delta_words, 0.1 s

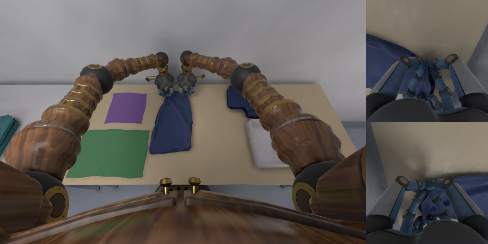R 26 865 696, 0 100 -10, -64 -7 -76, 8, tips 0 -15 174, 9 -4 171, 0 13 173, -13 -1 172. L -123 866 688, 0 100 -9, -76 6 64, 8, tips 0 14 173, 11 1 173, 0 -14 173, -10 5 172. Base. Camera 1704, 0 89 46, 100 0 0

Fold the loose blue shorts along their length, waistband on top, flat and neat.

R right 1 up 16 near 2 tipaway 0 close 8t500518488i477503483m500473481r527501481 L right 1 up 16 near 2 tipaway 0 close 8t500484489i473500480m500529479r526495480 B500500500
